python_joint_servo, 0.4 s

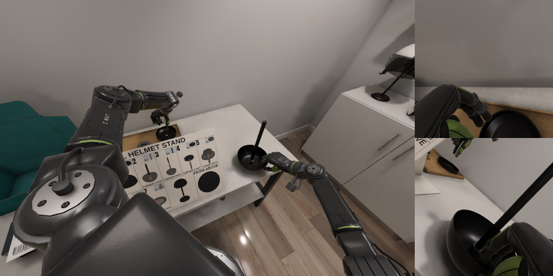R joints 47 5 -50 45 93 -47 -72, 571 69 49, 9 35 -93, 25 90 37, 0, tips 14 38 124, 23 50 124, 6 52 126, -10 43 56, -22 41 51. L joints 83 60 -117 55 67 -68 110, 461 654 97, 0 0 -100, 19 -98 1, 32, tips 15 -23 124, 24 -70 125, 6 -71 125, -10 -40 66, -21 -39 60. Torso joints 464. Base. Head 37 46. Camera 88 52 673, 55 41 -73, 60 -80 0
right.servo_j([0.828, 0.082, -0.864, 0.794, 1.616, -0.825, -1.256])
right.gripper.move(0.000)
right.move_thumb(0.014, 0.038, 0.124)
right.move_index(0.023, 0.050, 0.124)
right.move_middle(0.006, 0.052, 0.126)
right.move_ring(-0.010, 0.043, 0.056)
right.move_little(-0.022, 0.041, 0.051)
left.servo_j([1.440, 1.054, -2.034, 0.953, 1.173, -1.189, 1.915])
left.gripper.move(0.032)
left.move_thumb(0.015, -0.023, 0.124)
left.move_index(0.024, -0.070, 0.125)
left.move_middle(0.006, -0.071, 0.125)
left.move_ring(-0.010, -0.040, 0.066)
left.move_little(-0.021, -0.039, 0.060)
torso.move(0.464)
base.move(0.000, 0.000, 0.000)
head.move(0.644, 0.810)

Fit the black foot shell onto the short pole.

right.servo_j([0.827, 0.081, -0.864, 0.791, 1.618, -0.825, -1.261])
right.move_thumb(0.015, 0.048, 0.121)
right.move_index(0.021, 0.043, 0.121)
right.move_middle(0.005, 0.048, 0.124)
right.move_ring(-0.011, 0.042, 0.056)
right.move_little(-0.021, 0.041, 0.051)
left.servo_j([1.386, 1.023, -2.037, 0.907, 1.185, -1.146, 1.933])
left.move_thumb(0.015, -0.024, 0.124)
left.move_ring(-0.010, -0.040, 0.065)
left.move_little(-0.022, -0.039, 0.059)
torso.move(0.466)
